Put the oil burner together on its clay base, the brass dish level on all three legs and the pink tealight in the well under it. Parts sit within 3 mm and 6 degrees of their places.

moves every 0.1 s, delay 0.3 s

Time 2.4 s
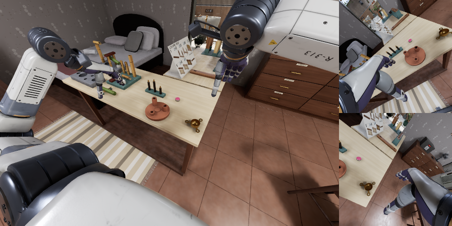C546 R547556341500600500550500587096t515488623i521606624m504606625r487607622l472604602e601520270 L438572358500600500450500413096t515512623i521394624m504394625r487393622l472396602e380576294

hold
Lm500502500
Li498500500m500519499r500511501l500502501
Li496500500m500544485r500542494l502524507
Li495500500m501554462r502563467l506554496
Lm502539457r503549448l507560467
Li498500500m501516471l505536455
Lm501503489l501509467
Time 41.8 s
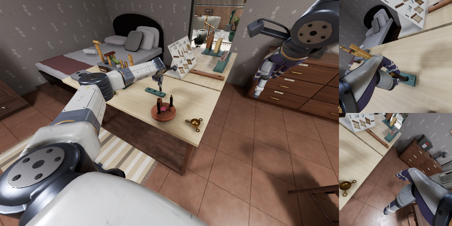C546 R580555339500600500550500587096t515488623i521606624m504606625r487607622l472604602e620525254 L485613433499600506517507402010t515466624i524441625m506440625r490459558l479459553e433562345

L501478449t500488497i499505499m500507497r499499499e475490489
L501479453t500487496r499498499e481490491
L501486462499499500500e486494493
L501494474e492496496
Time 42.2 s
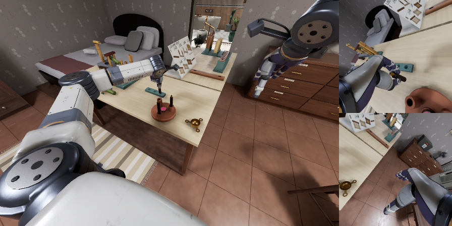C546 R580555339500600500550500587096t515488623i521606624m504606625r487607622l472604602e620525254 L486604413499600507518507402010t515466624i524441625m506440625r490458556l478458551e421559341

L500503487m499508497e497501498
L500509496t500490497i499504499m500507497e498502499
L500510499t499492498i499503499m500506498
L500506500
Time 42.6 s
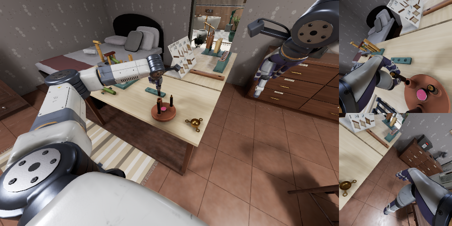C546 R580555339500600500550500587096t515488623i521606624m504606625r487607622l472604602e620525255 L486598399499600507519507402010t515465624i524441625m506440625r490457556l478458551e415556338

hold
Lt500491497
hold
hold
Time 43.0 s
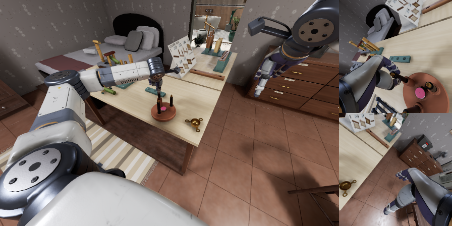C546 R580554339500600500550500587096t515488623i521606624m504606625r487607622l472604602e620525254 L486601398499600506519506402010t514466625i524442625m506440626r490457556l478458551e414556338

L501505500500500501500
L502510500500500502500
L501513500500500502500
L500513500
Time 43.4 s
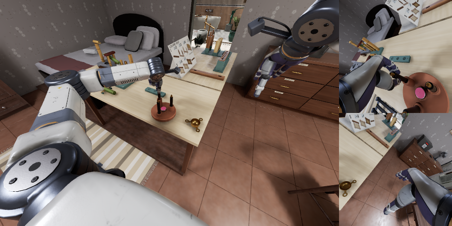C546 R580554339500600500550500587096t515488623i521606624m504606625r487607622l472604602e620525254 L486601398499600506519506402010t514466624i524441625m506440626r490457556l478458551e414557338

L500513499
L500512499
L500507500
hold
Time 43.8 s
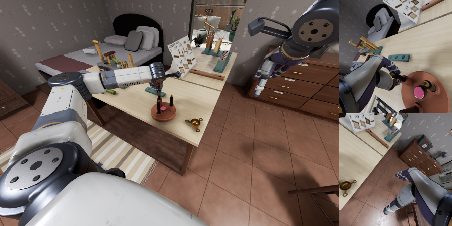C546 R580554339500600500550500587096t515488623i521606624m504606625r487607622l472604602e620525254 L486607398496600506519506402010t514466624i524441625m506440626r490457556l478458551e415558338

hold
R510500505 L500501500t500493498i500501499m500505498
R521500510 L500499500t500498500i500501500m500502500
R531500515 L501490500t500501500i500499500m500499500
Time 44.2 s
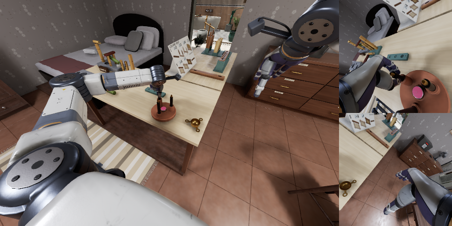C546 R580554339500600500550500587096t515488623i521606624m504606625r487607622l472604602e620525254 L486609398497600506519507402010t514466624i524442625m506440626r490457556l478458551e415559338

R534501517 L501477500t500503500i500497500m500497500
R528501514 L500463501500499500500t500505500i500495500m500495500
R518500508 L501456499500497500500t500501500i500498500m500499500r500501502l500501501
R509499504 L508463494500496500500t500508499i500491500m500492499l500500503
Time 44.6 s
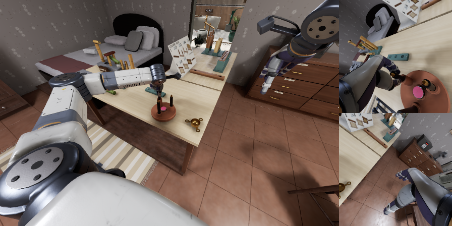C546 R589554343500600500550500587096t515488623i521606624m504606625r487607622l472604602e621526254 L486606398497600506519506402013t514468625i524440625m507439626r490457556l478458551e415559338

R505500502 L517476488500496500500t501519499i500480500m500481499r500502506l501502505e515489509
L530493480499495500500t501525500i500474500m500475500r500501504l500501503
L540505474499494499500r500503504l501502504
R500500500 L545513470499494499500r500502503
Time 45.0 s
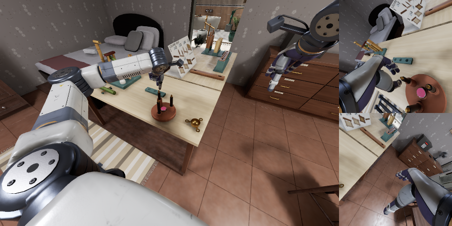C546 R596554347500600500550500587096t515488623i521606624m504606625r487607622l472604602e622528254 L488591397497600506523506403027t514474624i524432625m507431625r490458558l478459553e417555340

L547513468499494500500r500501503l501501503e544505514
L546513468499493500500e546503512
L546513468499493499500r500499502e549494510
Re500501500 L546513468499494499500e549485507
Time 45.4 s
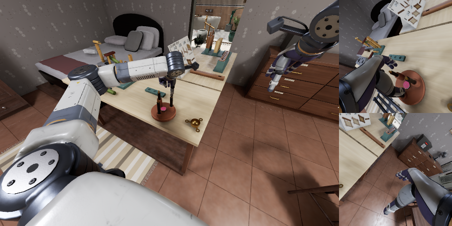C546 R596555347500600500550500587096t515488623i521606624m504606625r487607622l472604602e621528254 L505593386497600505531505405071t515496625i524410625m507410626r490461563l479461558e429555345

L547512469499494500500e553477503
L545514470499493500500e554476499
L543519470499493499500e552481496
L534530477499494499500e545488494
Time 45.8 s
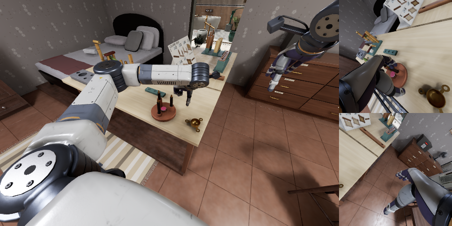C546 R596555347500600500550500587096t515488623i521606624m504606625r487607622l472604602e621528254 L524598373498600504540504408072t515497624i524410625m507410626r490460565l479461559e449553349

L523543484499494499500e534506495
L511547492499494499500e521519497
L503543498499495499500e510524499
L499532501500497499500e505518500
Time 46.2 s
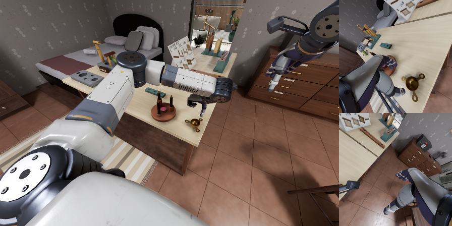C546 R596555347500600500550500587096t515488623i521606624m504606625r487607622l472604602e621528254 L540609362498600503548503413072t515497625i524410625m507410626r490460566l479461559e471545348

L499520500500498500500
L500510500
L501505500
hold
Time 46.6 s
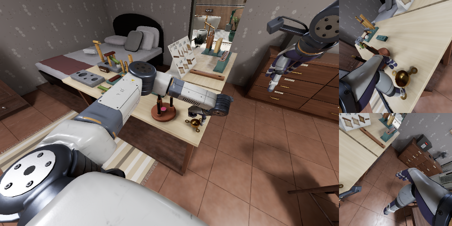C546 R596555347500600500550500587096t515488623i521606624m504606625r487607622l472604602e622528254 L542625360499600502554502416072t515497625i524410625m507410626r490460566l479461559e477553347

hold
L499500500
hold
L500501500
L500505500
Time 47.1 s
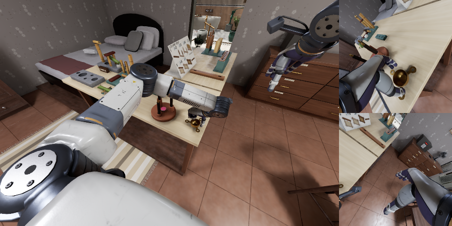C546 R596555347500600500550500587096t515488623i521606624m504606625r487607622l472604602e621528254 L542627361499600502554502416072t515497625i524410625m507410626r490460566l479461559e478555347

L500510500t500495500i500507500m500506500
L499513500t500488500i500513500m500512500
L499513500i500512500m500512500
L500508500t500490500i500505500m500505500
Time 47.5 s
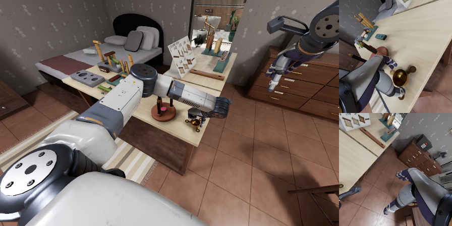C546 R596555347500600500550500587096t515488623i521606624m504606625r487607622l472604602e621528254 L542628361499600502554502416071t515497625i524410625m507410626r490460566l479461559e478555347

Lt500501500i500501500
Lt501492499i499505500m500504499r500500499
Lt501482498i499510499m499510498r500500497l500500498
L500499501t502474495i499513498m499512497l501500497
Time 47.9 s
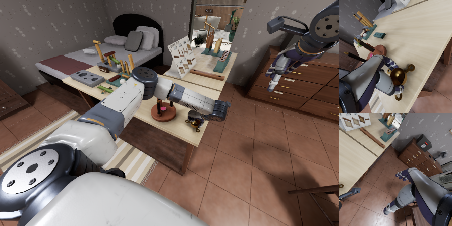C546 R596555347500600500550500587096t515488623i521606624m504606625r487607622l472604602e622528254 L542632361499600502554502416052t515488625i524420625m507420626r490460566l479461559e478558347

L500490501500502500500r500500497
L500478500500504500500t502473495i498515498m500513497r500500497l501499497
Re500500500 L500462500500507499500e490475503
L500451500500509500500r500500497l500500498e488468502
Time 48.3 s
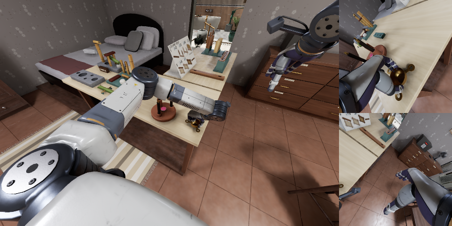C546 R596555347500600500550500587096t515488623i521606624m504606625r487607622l472604602e621528254 L542632361498600501554502416049t515486624i524421625m506422625r490460563l479461557e478558346

L499444501500510500500r500499497l500500498e486466501
L496445502500511500500
L488448506500511500500
L478454511500511500500r500499498l500499499
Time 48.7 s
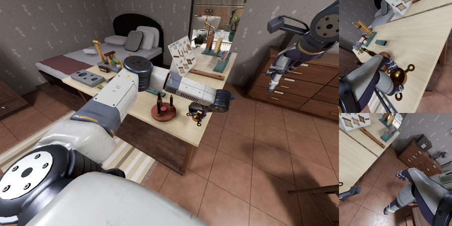C546 R596554347500600500550500587096t515488623i521606624m504606625r487607622l472604602e621528254 L542615361499600502545502411049t515487625i524422626m506423625r490460559l479461554e475549347

L467464518500511500500e451482500
L459476523500511500500e444489498
L454487526500511500500i499515497r499499499l500499499e441496495
L452495526500511500500e440503492
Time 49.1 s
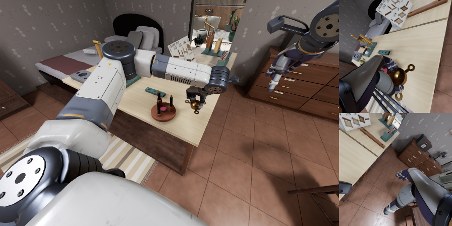C546 R596555347500600500550500587096t515488623i521606624m504606625r487607622l472604602e621528254 L535595364499600502530502405049t515487625i524422626m506423625r490459557l478460552e463538348

L451497526500511500500e441506488
R500500500 L452497526500511500500e444509485
L452497526500511500500e448510482
L455498525500510500500e452509480
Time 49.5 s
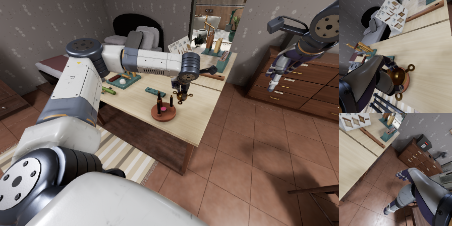C546 R596555347500600500550500587096t515488623i521606624m504606625r487607622l472604602e622528254 L516590374500600502514502401049t515487625i524422625m506423625r490458556l478459551e440536346

L464501520500508500500
L475505514501506500500
L488508507501504500500
L497510502500503500500
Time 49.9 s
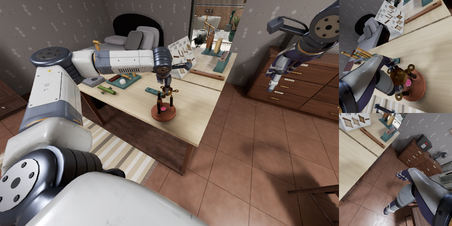C546 R596555347500600500550500587096t515488623i521606624m504606625r487607622l472604602e622528254 L497590385500600501499501400049t515487625i524422625m506423625r490458556l478459551e418539338

L501508500
L501505500
hold
hold
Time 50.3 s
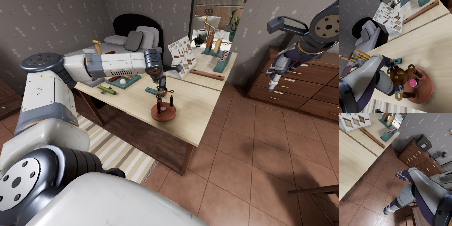C546 R596555347500600500550500587096t515488623i521606624m504606625r487607622l472604602e621528254 L492593387500600502493502400049t515487625i524422625m506423625r490458556l478459551e411542335

hold
L499503500500501500500
L499508500
L498510500
L499510501500501500500
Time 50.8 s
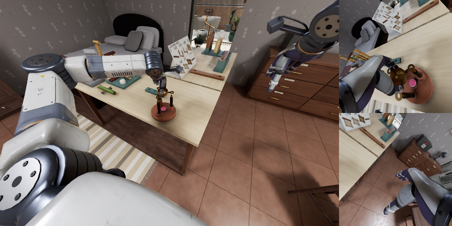C546 R596555347500600500550500587096t515488623i521606624m504606625r487607622l472604602e621528254 L493594388500600502494502400049t515487625i524422625m506423625r490458556l478459551e411543335

L499510501
L500511500
L500511499
L500509500
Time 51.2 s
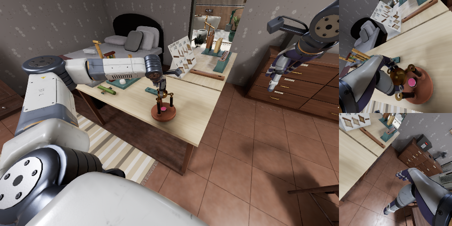C546 R596555347500600500550500587096t515488623i521606624m504606625r487607622l472604602e621528254 L492598388500600502492502400049t515487625i524422625m506423625r490458556l478459551e411544335

L500505500
L500502500
hold
hold
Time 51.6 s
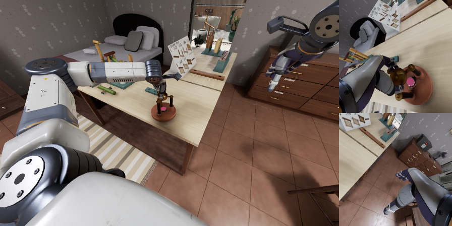C546 R596555347500600500550500587096t515488623i521606624m504606625r487607622l472604602e621528254 L492602388500600502492502400049t515487625i524422625m506423625r490458556l478459551e411546335

Lt500486498i499507499m500506499
Lt500499500i500500501m500501500
Lt500502500i500498500m500498500
Lt500504500i500496500m500496500
Lt500504500i500496500m500496500
Lt500502500i500497500m500496500
Lt501500500r500502503l501501504
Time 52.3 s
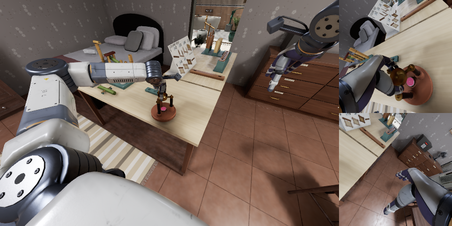C546 R596555347500600500550500587096t515488623i521606624m504606625r487607622l472604602e621528254 L492603388500600502492502400053t515489625i524420626m506421626r490458556l478459551e411546335

Lt500499500r500502506l500501503
L500495500t500501500i500498500m500497500l501502506
L500485500r500500503
L498477496t500509500i499490500m500490500r500500502l501501504
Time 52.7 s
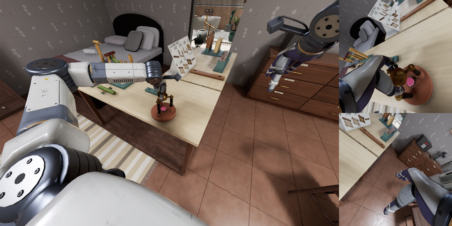C546 R596555347500600500550500587096t515488623i521606624m504606625r487607622l472604602e621528254 L492603388500600502492502400060t515492625i524417626m506417626r490459558l478459553e411546335

L495475490r500500502e493491494
L491475480r500500502
L486474469r500500502
L484475464r500500502
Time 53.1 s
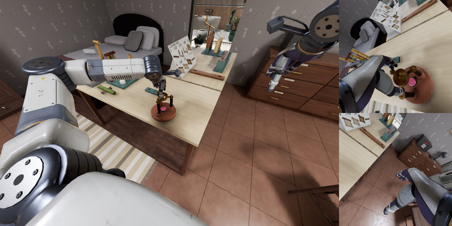C546 R596555347500600500550500587096t515488623i521606624m504606625r487607622l472604602e621528254 L491596387500600502492502400072t515497625i524410626m506409626r490460563l479461558e410545335

L485478466
L488483473
L492489482
L496494491
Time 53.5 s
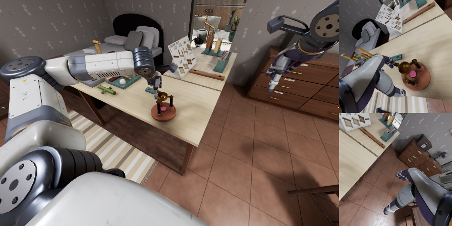C546 R596555347500600500550500587096t515488623i521606624m504606625r487607622l472604602e622528254 L486586375500600502492502400079t515500625i523406626m506406626r490460566l479461559e403543329

L498498496
L499499498
hold
hold
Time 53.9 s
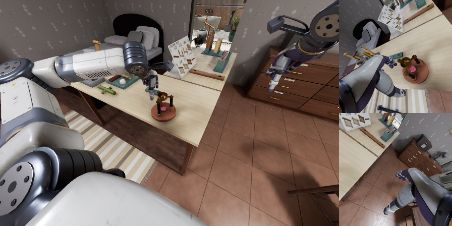C546 R596555347500600500550500587096t515488623i521606624m504606625r487607622l472604602e621528254 L483582368500600502492502400079t515501624i523406626m506406626r490460566l479461559e399543326

hold
hold
hold
hold
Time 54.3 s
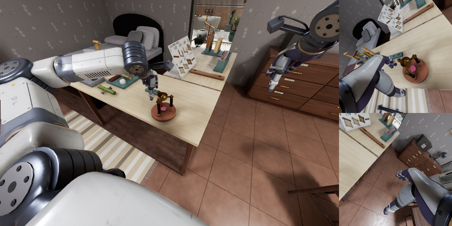C546 R596555347500600500550500587096t515488623i521606624m504606625r487607622l472604602e621528254 L483581367500600502492502400079t515501624i523406626m506406626r490460566l479461559e399543326

hold
hold
hold
hold
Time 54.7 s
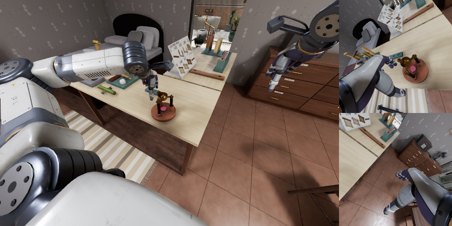C546 R596555347500600500550500587096t515488623i521606624m504606625r487607622l472604602e621528254 L483581367500600502492502400079t515501624i523406626m506406626r490460566l479461559e399543326

done
